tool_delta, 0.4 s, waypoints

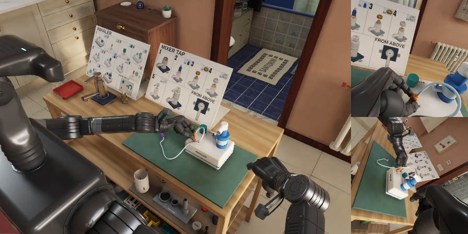R 249 680 475, 12 93 34, -46 -26 85, 56, tips 15 -1 125, 16 95 126, 7 43 74, -10 40 66, -21 39 60. L 65 774 764, 73 63 -24, -31 -1 -95, 2, tips 16 -35 125, 16 -60 126, 6 -44 65, -10 -42 58, -22 -41 52. Base. Camera 883, 0 66 75, 100 1 0

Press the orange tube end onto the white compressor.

R500500500500500500501t500500500i500500500m500500500r500500500l500500500 L496500500500509501498t501475490i504525489m500500499r500500499l500499499 B500500500
